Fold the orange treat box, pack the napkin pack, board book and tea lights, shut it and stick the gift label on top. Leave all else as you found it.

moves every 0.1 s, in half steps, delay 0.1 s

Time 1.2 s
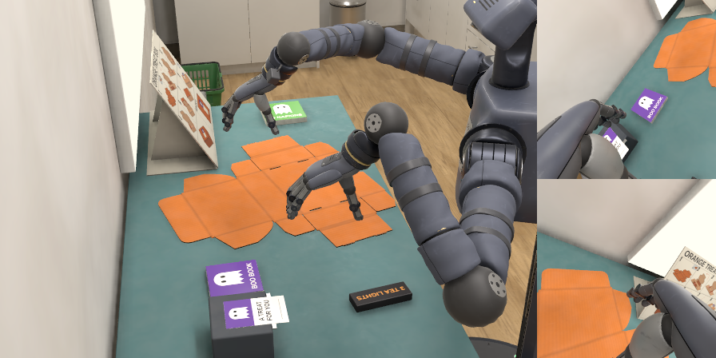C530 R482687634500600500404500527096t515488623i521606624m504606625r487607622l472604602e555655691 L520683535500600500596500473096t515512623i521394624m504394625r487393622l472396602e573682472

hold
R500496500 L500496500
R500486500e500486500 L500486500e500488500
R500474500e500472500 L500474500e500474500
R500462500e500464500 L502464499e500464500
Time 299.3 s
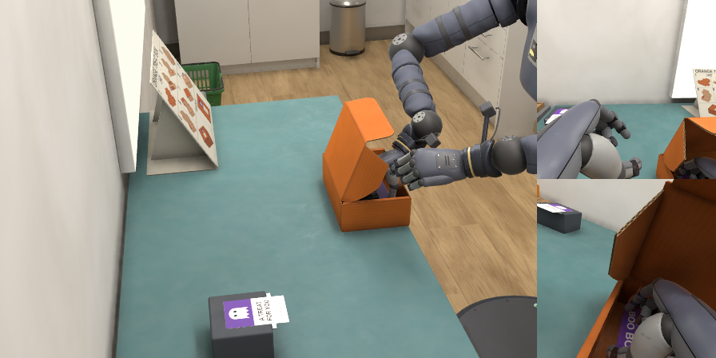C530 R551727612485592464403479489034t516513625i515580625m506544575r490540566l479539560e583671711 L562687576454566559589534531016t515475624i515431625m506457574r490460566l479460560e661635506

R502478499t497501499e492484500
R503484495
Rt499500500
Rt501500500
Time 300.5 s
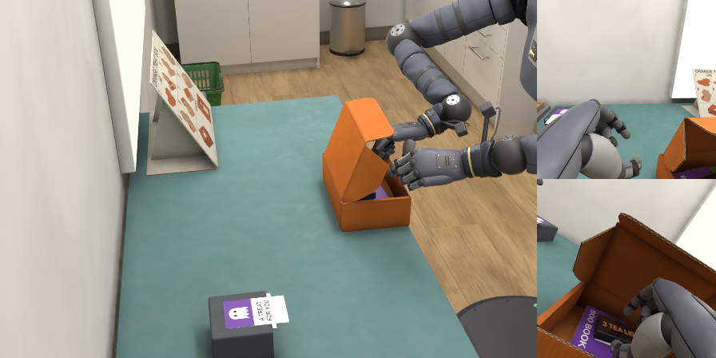C530 R560712631452585479414450491022t515521624i515571625m507544574r490540566l479539560e582667718 L562687576454566559589534531016t515475624i515431625m506457574r490460566l479460560e661635506

R539474599479514494500t500500501i500499500 L500506521509478495500
R534474598478514490500t500503500i500495499m499500500r499500499 L504510541518460490500
R515470596471520488500t500502500i500499500r499500500e550480602 L506512548521452487500
R492466590462526484500t500503500i500497500e553466599 L506512548521450487500
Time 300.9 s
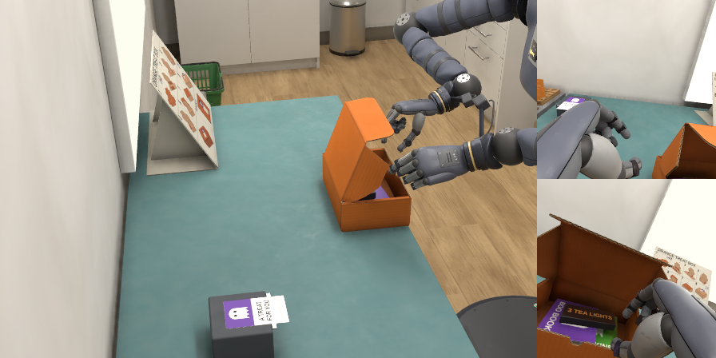C530 R568706652453583470412453509017t515523624i515567625m506543574r490540566l479539560e590666738 L562688582446564555582526551016t515475624i515431625m506457574r490460566l479460560e654637506

R476462587459530481500t500501500i500502500e558456595 L504514547522450489500e381542541
R469460585456530480500i500501500m500500501e565450589 L504514547522450489500e387562553
R463458576456532480500 L505512544520456490500e407574560
R457460565458532479500 L503508539516462491500e430576559
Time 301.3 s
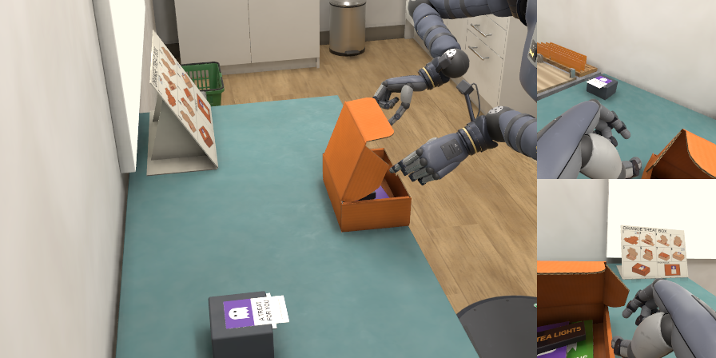C530 R563697671456577454412474541016t515525624i515568625m506543574r490540566l479539560e603656759 L563691591433561542559509580016t515475624i515431625m506457574r490460566l479460560e630645515

R453468537464532484500 L502506527510472493500e456562547
R449476511471532488500 L503504516507482496500e474538531
R457484496481524493500 Le490518516
R474490496491516497500
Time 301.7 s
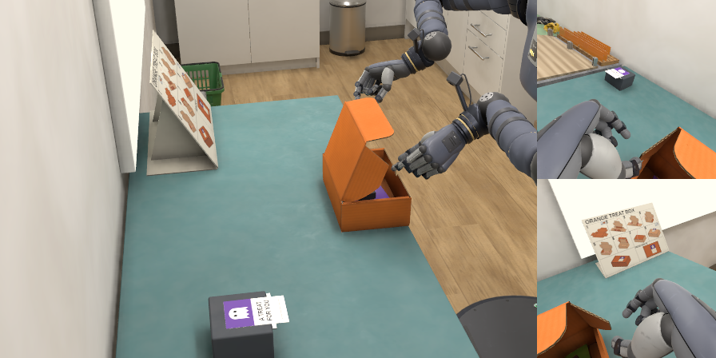C530 R552691677452569446423497564016t515525624i515569625m506543575r490540566l479539560e608650765 L563692596429561534543500590016t515475624i515431625m506457574r490460566l479460560e620658525

R489494499 L500500500
R498498501499502498500
hold
hold
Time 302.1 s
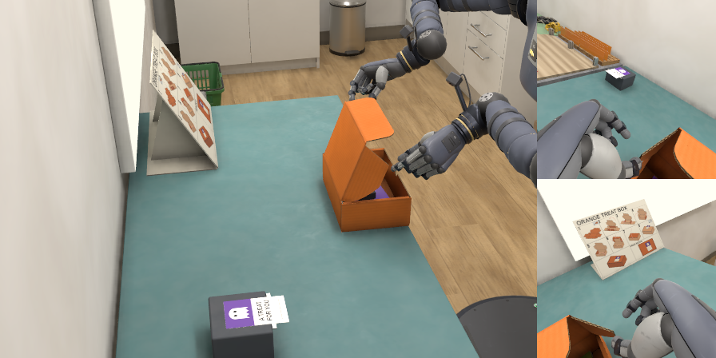C530 R550690677451569446427500568016t515525624i515569625m506543575r490540566l479539560e605651763 L563692596428561534543500590016t515475624i515431625m506457574r490460566l479460560e619659525

hold
hold
hold
L500498500
hold
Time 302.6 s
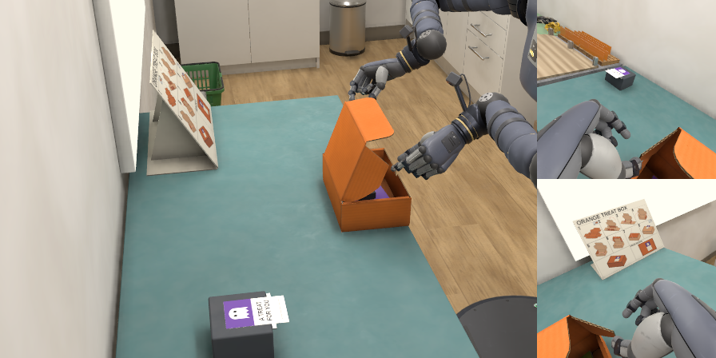C530 R550690677451569447427500568016t515525624i515569625m506543575r490540566l479539560e605651763 L563692596428561534543500590016t515475624i515431625m506457574r490460566l479460560e619659525

L499500498
hold
hold
R490514488 L486512508e497516509
R480528477 L471524515e497532518
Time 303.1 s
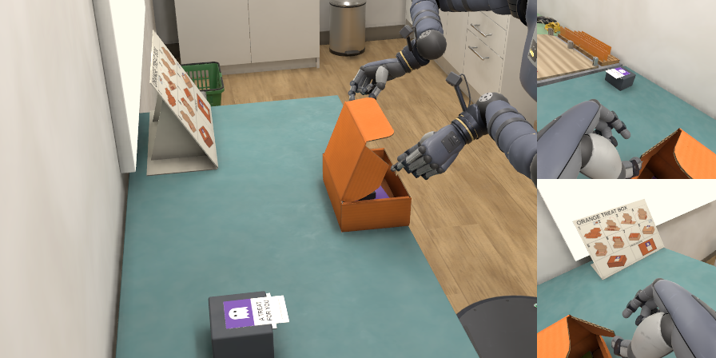C530 R550690677451569447427500568016t515525624i515569625m506543575r490540566l479539560e605651763 L563692596428561534543500590016t515475624i515431625m506457574r490460566l479460560e620659525

R475534472 L465528515e498536520
R475532474 L467526514e499538519
R484522482 L476520511e501532516
R493512490 L486512508e502520512
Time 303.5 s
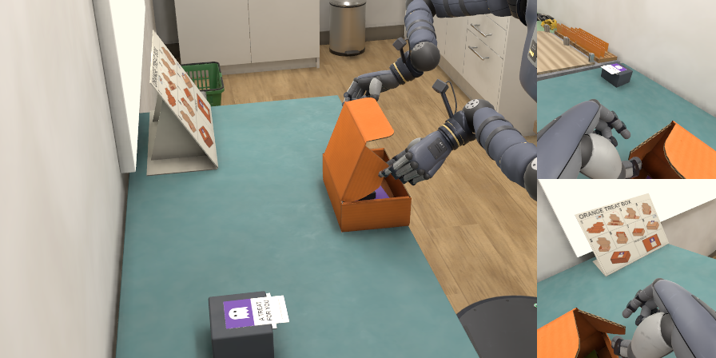C530 R545696671451569447427500568016t515525624i515569625m506543575r490540566l479539560e600655758 L556697599429561534543500590016t515475624i515431625m506457574r490460566l479460560e619666529

R498506494 L495506504e502510506
L498502501
hold
Rt500504500i500497500 Lt500496500i500504500
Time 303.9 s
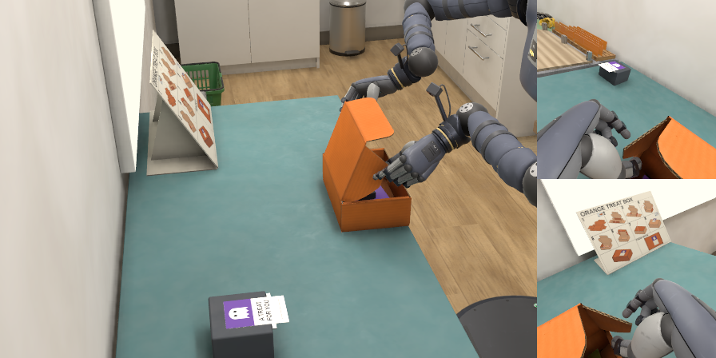C530 R544698670451569447427500568016t515525624i515569625m506543575r490540566l479539560e599656756 L554699600429561534543500590016t515475624i515431625m506457574r490460566l479460560e619669530

Ri500496500 Li500505500
Rt500504500i500496500 Lt500496500i500505500
Rt500504500i500496500 Lt500496500i500505500
Rt500504500i500496500 Lt500496500i501505500
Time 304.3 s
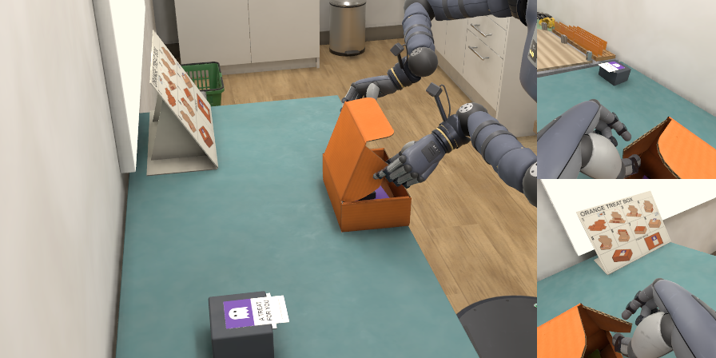C530 R544698670451569447427500568011t515529624i516565625m506543575r490540566l479539560e599656756 L554699600428561534543500590010t515471624i515435625m506457574r490460566l479460560e619669530

Rt500504500i500495500 Lt500496500i501505500
Rt500504500i500495500 Lt500496500i501505500
Rt499504500i500495500 Lt500496500i500505500
Rt500504500i501495500 Lt500496500i500505500
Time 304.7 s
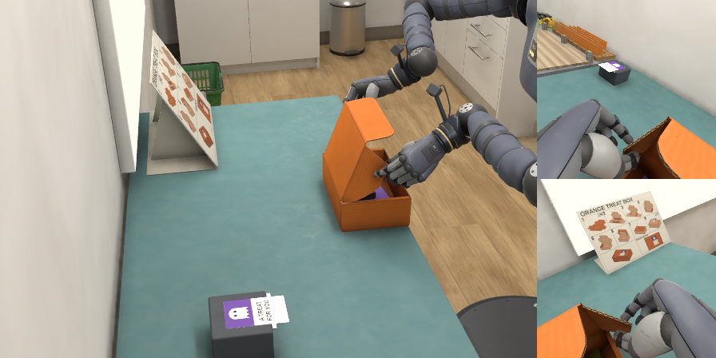C530 R544698670451569447427500568003t515534624i516560626m506543575r490540566l479539560e599656756 L554699600428561534543500590003t515467624i516442626m506457574r490460566l479460560e619669530

Rt500504500i501495500 Lt499496500i500506500
Rt500504500i501494500 Lt500496500
Rt500504500i500499500 Lt500499499
Rt500502500i500499499 Lt500495498i501506498m500500499r500500499l500500499
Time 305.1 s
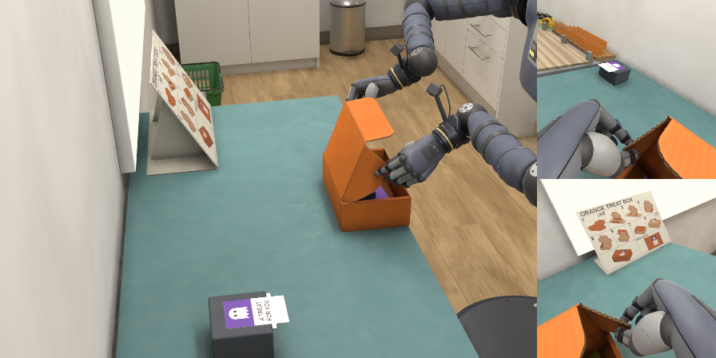C530 R544698670451569447427500568000t515538624i517555626m506543575r490540566l479539560e599656756 L554699600428561534543500590000t515463625i516446626m506457574r490460566l479460560e619669530

Rt501504498i501493497m500500499r500500499 L500500500t501490497i502510496m500500497r500500497l500500497
Rt501509496i501491496m501500497r500500497l500500497 Lt501488496i502511495l501500497
Rt502514495i502490496 Lt501488496i502511495m500500497r500500497
Ri501492497m500500497r500500497 Lm500500497r500500497l501499498
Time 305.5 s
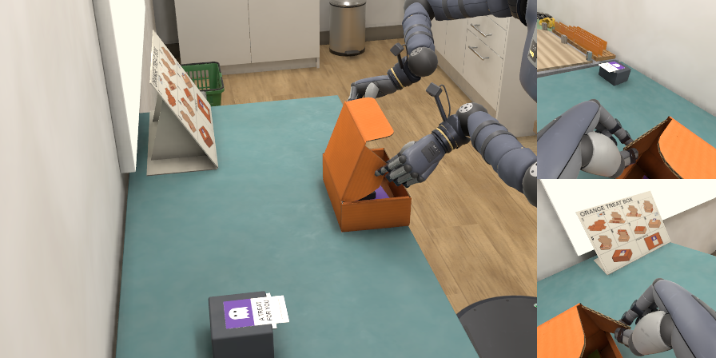C530 R543698670451569447427500568000t515537625i517551625m506543573r490540565l479539559e599656756 L554699600428561534543500590000t515462624i517448625m506457571r490460564l479460557e619669530

Rt501513496m500500497r500500497l501501498 Li502512496m500500497l500500498
Rm500500497l501501498 Lm500500497r500500497l500500498
Rm500500497r500500497l501501498 Lm500500497l500500498
Rm500500497l500500498 Lm500500497r500499497l500499498
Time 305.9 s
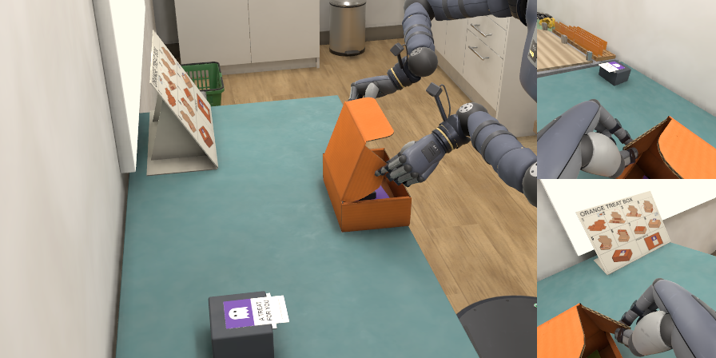C530 R543698670451569447427500568000t515537625i517550625m506543569r490540561l479540555e599656756 L554699600428561534543500590000t515462624i516447626m506457568r490460560l479460555e619669530

R500500500i501493497m500500497r500501497l500500498
R501500498499502502500 L501500502500498500500m500499498r499499498l500499498
R509502489494512508500m500500497r500501498l500501498 L501500510504490505500e498526520
R516506476487522512500e490554461 L501500518505484511500e500548535
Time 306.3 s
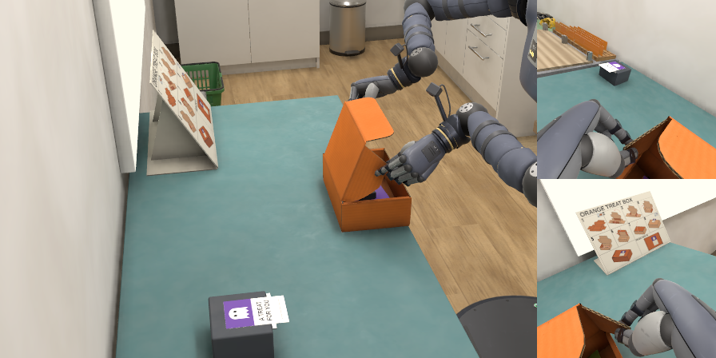C530 R543698670450568447427500569000t515537625i517550625m506543566r490541558l479541553e599657756 L554699600428561534542500591000t515462624i516448626m506456565r490459558l479459552e619669531

R519506467486528515500e495584443 L500502521506486513500m500499499r500499499l500499499e500550540
R520508463486530517500m500501499r500501499l500501499e502596430 L501502523504488513500e498542536
R517508461485526519500e509588433 L501504523504490513500e500538535
R516510462486518521500e516576443 L504508522504492513500e505536532
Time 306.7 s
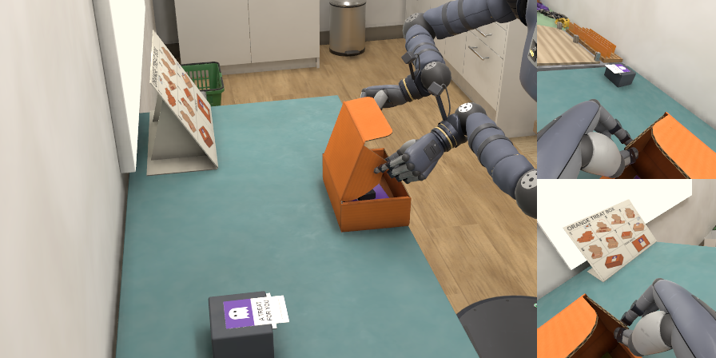C530 R547699664433557452442500581000t516537625i517551625m506544563r490541557l478542551e598672745 L554699604420554528533500595000t516462624i516447626m506455563r490458556l478458551e619679538

R518516476490508516500r500501499e527560467 L511514515503496511500e520536519
R520520492495500510500e536544493 L517520509503502510500e533534507
R520524502495494506500e542530514 L520522502502508506500t499490497r500499500e544528493
R516524505497488503500e544520526 L518524497503512503500e549520481
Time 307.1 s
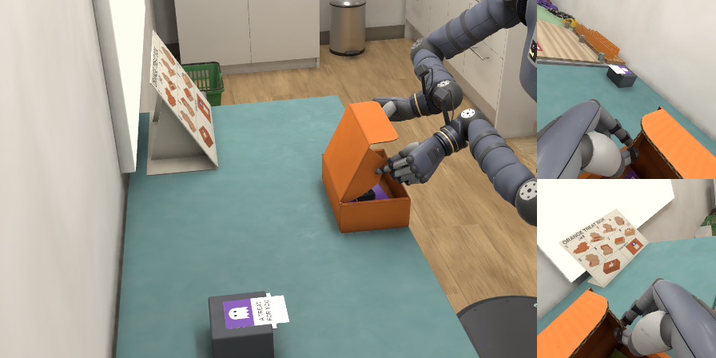C530 R550702660424546455449500586000t517537625i516552626m506544563r490543556l478542551e603685738 L556702607415546526529500596000t517462624i516446626m506455563r490458556l478458551e623687543

R512522507497484503500e540508534 L513522494503514503500e544508474
R511520507498484501500e531498534 L510520493501516502500e537500472
R507518508499486498500e526494532 L508518493500514500500e534496475
R505516509499488498500e523496527 L506516494499512498500e527496479
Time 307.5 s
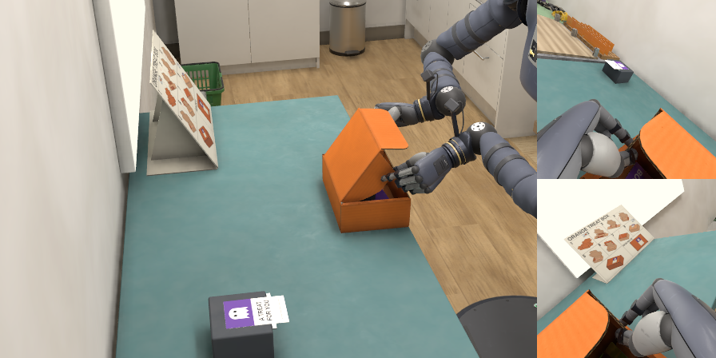C530 R552706662426543448442500582000t513536625i516553626m506544563r490543556l478542551e611687744 L559706605416544533537500593000t514463624i516445626m506455563r490457556l478458551e632689538

Re515498516 L503512497e517498487
R502506501t505515495m500501500 L500506500501504498500
hold
Lt504489496
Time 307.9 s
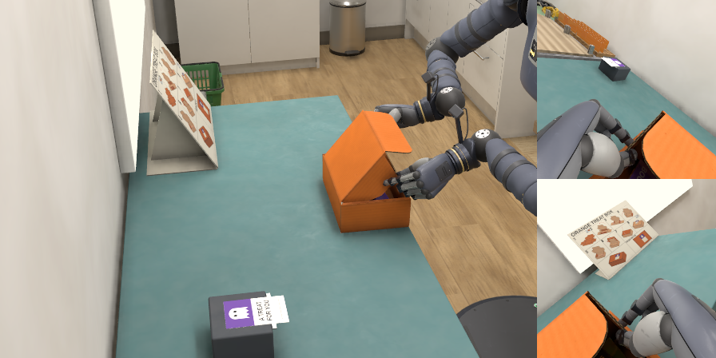C530 R553708663429543445439500579000t512536624i516552626m506545563r490543556l478542551e615687747 L560708604418544537541500591000t513463624i516445626m506455563r490457556l478458551e636689536

Rt503511497i501493498 Lt503491497i502511496
Rt500504499i500498499 Lt501497499i501504499
Rt499499500i500501500 Lt500501500i500499500
Rt500498500i500501500 Lt500502500i500498500
R498500501500498500500t500498500i499503501 Lt500503500i499497500
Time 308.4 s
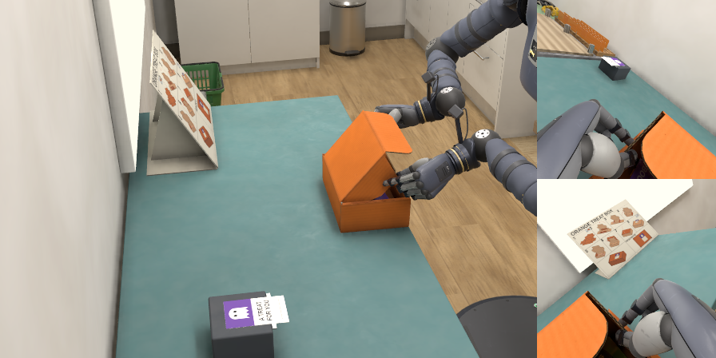C530 R553708663429544444438500579000t513535625i516553626m506545563r490543556l478542551e615687747 L560708604418544537542500591000t513464624i516444627m506455563r490457556l478458551e636689536

Rt501497500i499505501 Lt500504500i499496500
Rt502489499i498517499m500499505r500500503l501498503 L500500500t501511500i498487498m500502503r500501502l501502502
Rt502487499i498524498m500498507r500499503l501497504 Lt502509500i499485497m500501503r500502506l500501503
Rt502493500i499515498m500498505r500498507l500499503 Lt501505500i499490498m500501507r500501504l501502505
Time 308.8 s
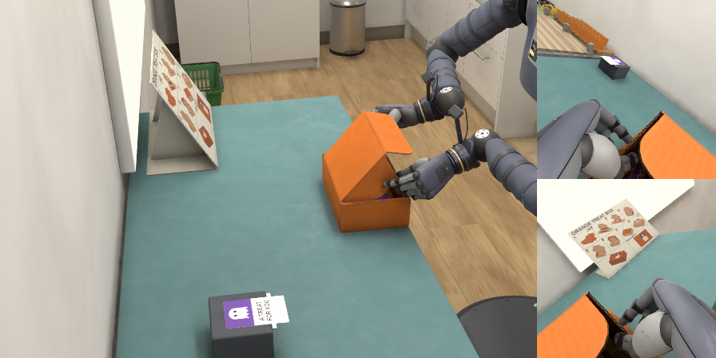C530 R553708663430544444438500578008t513529625i515559627m506545564r490543556l478542552e615687748 L560708605419544538542499591008t513470624i515438626m507455564r490458557l478458551e636689535

R500500500t501501500i500502499m500500502r500499504l500499502 Lt501501500i500498500m500500506l500501503
Rm500500505r500500504l500500502 Li500503501m500500506r500500502l501502503
Rr500500502 Lm500500502l501501503
Rm500500502r500500502l500500502 Lm500500502r500500502
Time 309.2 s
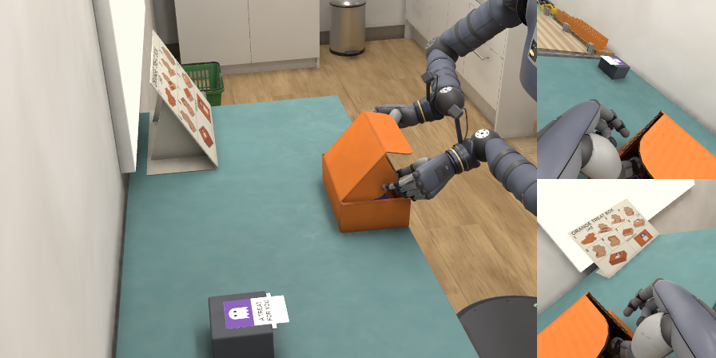C530 R553708663430544444438500578018t515524624i515571625m507543570r490541563l478540556e615687748 L560708605419544538542499591017t515475624i515429625m507456571r490459561l479461556e636689535

Rm500500501r500500502 Lm500500502r500500502l500500502
Rl500500502 Lr500500502
Rr500499501 Lr500500502l500500501
Rr500499501
Rl501500501 Lr500501501
Rl501499501
R502498501t500499500 L504498499t500501500i500499500
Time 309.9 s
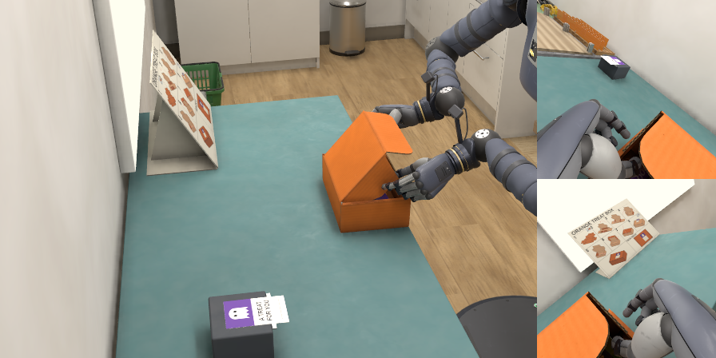C530 R553708663430544444438500578017t515525624i515570625m507543574r490540566l479540559e615687748 L560708605419544538542499591017t515475624i515431625m507457574r490460566l479461559e636689535

R516490510e516504510 L519490494e519504494
R531480520e534506521 L534482490e538508488
R536476529e542504529 L540478481e547506484
R529476535502494499500t500495500i500505500e546490540 L537476472498502499500t500505500i500496500e548492473
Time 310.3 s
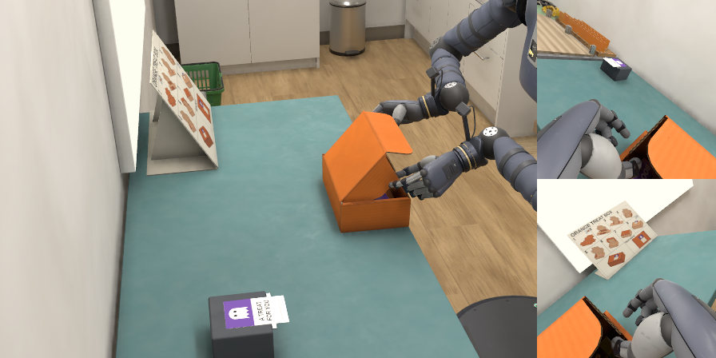C530 R558706666430544444438500578018t515524624i515570625m507543574r490540566l479539559e619687750 L565706603419545538542499591018t515476624i515430625m507457574r490460566l479461559e640689534

R501476544507468496500t500486500i500514500e545438580 L520472456489518485500t500513500i500487500
R473472548514442492500t500479500i500521500 L504468444477534467500
R459472544517428488500t500475500i500524500 L493460448472542463500
R457472536519426488500t500478499i500521499 L488454462470542463500
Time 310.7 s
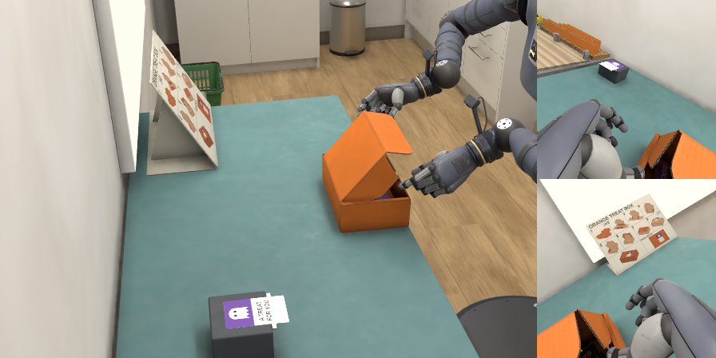C530 R557701674451552430417498556044t515507625i515588625m507543574r490540566l479539559e627674766 L569700593435561544557502582035t515487624i515418625m507457574r490460566l479461559e647678522

R457474524519436492500t500486498i500513498 L485450486472538471500
R457478511519448501500 L483450507475534480500
R456484501520452504500 L478452517474534485500
R460490498518458505500 L479460521478530488500
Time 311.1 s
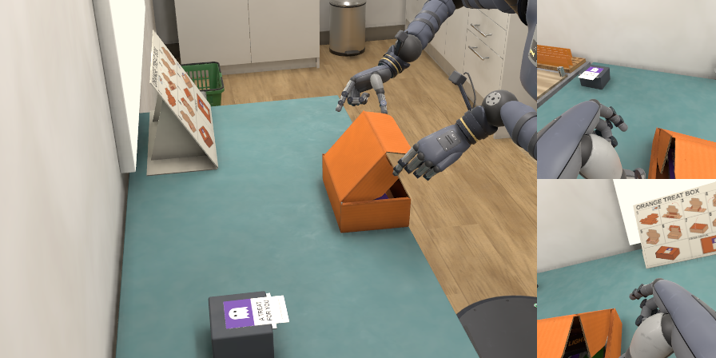C530 R550697678487564424401497514071t515489623i515605624m507543574r490540566l479539559e626652775 L567690591461581544578504562037t515489624i515417625m507457574r490460566l479461559e643661514

R467492493514466506500 L486470521483522493500
R474494491514472504500e453456483 L490476522486518494500
R475494493514474504500e452448481 L492478521486518494500
R473494494514472504500e456460478 L490478522488518493500
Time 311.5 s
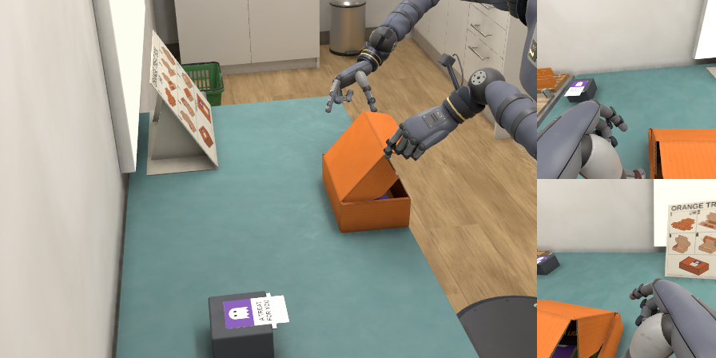C530 R543695677503572431401493488071t515488623i515605624m507543574r490540566l479539559e617643773 L564683596473588539588506547037t515489624i515417625m507457574r490460566l479461559e634658516

R469494493516470504500e462482478 L487482527488516495500
R466494492516466505500e463510474 L489490541487514500500
R467492487516462505500e464528471 L493494552486514502500
R469494487518462505500 L492494557486516502500
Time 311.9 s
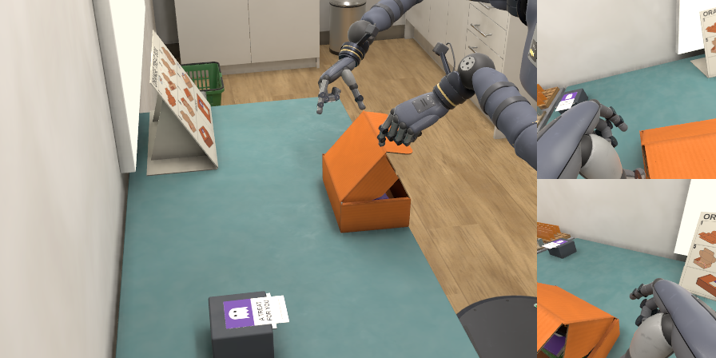C530 R536694675516580442407492464071t515488623i515605624m507543574r490540566l479539559e608638767 L562680603479592532593508535037t515489624i515417625m507457574r490460566l479461559e624657521

R461494481523454506500 L490496570486518502500e433500554
R449496470528438508500 L488502590482522503500e420500573
R452502452528430517500 L487510594485522505500e429508576
R464512436521430527500 L488520585494516506500e451516565
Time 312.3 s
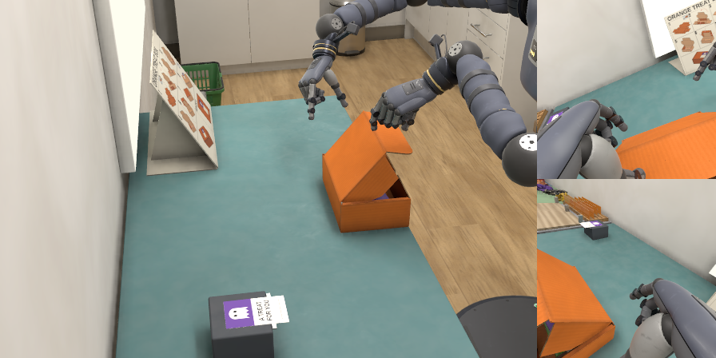C530 R528694671530589467429497429071t515488623i515605624m507543574r490540566l479539559e594643755 L560680620482595524597514519037t515489624i515417625m507457574r490460566l479461559e609658534

R479522423515430535500 L494518562499510504500
R488528412514430538500 L500512540501506504500
R491534409512430538500 L502506520501504502500
R491538409512430538500e467508393
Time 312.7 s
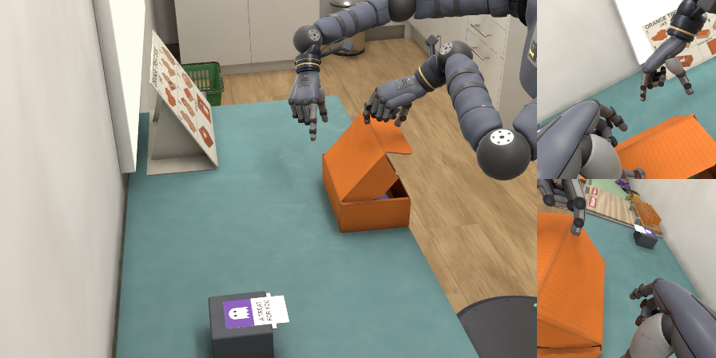C530 R522699654517598491477495403071t515488623i515605624m507543574r490540566l479539559e580646732 L558684632480595523598517512037t515489624i515417625m507457574r490460566l479461559e601661545

R493544423509446531500
R497550442505470517500
R502550466502488508500
R501534483
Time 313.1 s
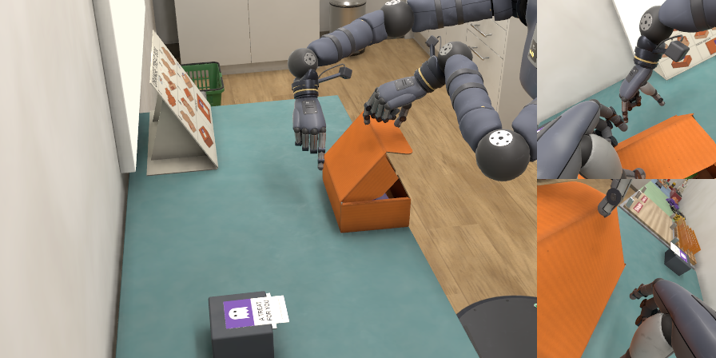C530 R521710639501600500511500401071t515488623i515605623m507543574r490540566l479539559e575649712 L558684632481595523598517512037t515489624i515417625m507457574r490460566l479461559e601661546

R500518494
hold
hold
R502500499 L500500500
hold
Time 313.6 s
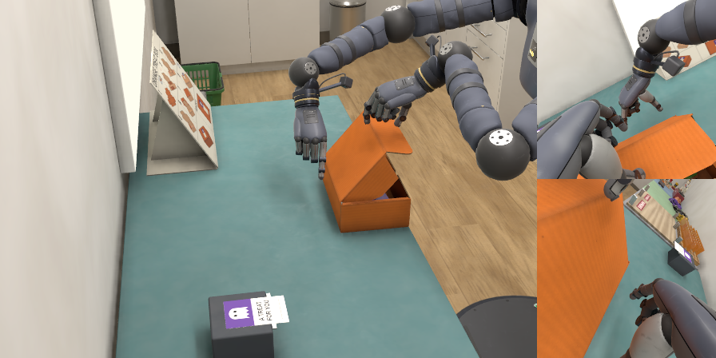C530 R520713637500600500511500401071t515488623i515605623m507543574r490540566l479539559e575652709 L558684632481595523598517512037t515489624i515417625m507457574r490460566l479461559e601661545

hold
hold
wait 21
R511520495 L502510501
R520540492 L503520503501500502500
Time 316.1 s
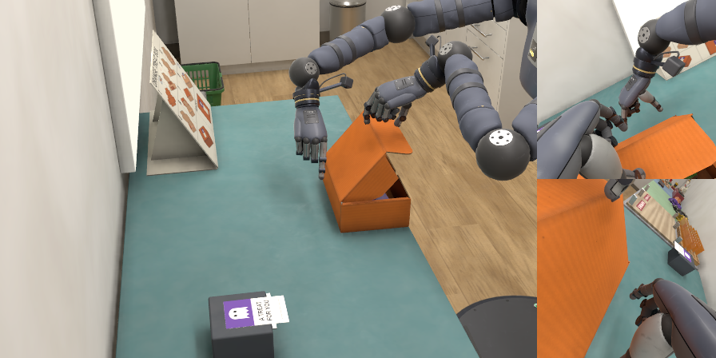C530 R521713637500600500511500401071t515488623i515605624m507543574r490540566l479539559e575652709 L558684633481595523598517512037t515489624i515417625m507457574r490460566l479461559e601661546

R523540493 L502518501500500508500
R520526496 L502512501499500517500
R515514500 L506514500498500520500
R509506501 L508518500498500520500
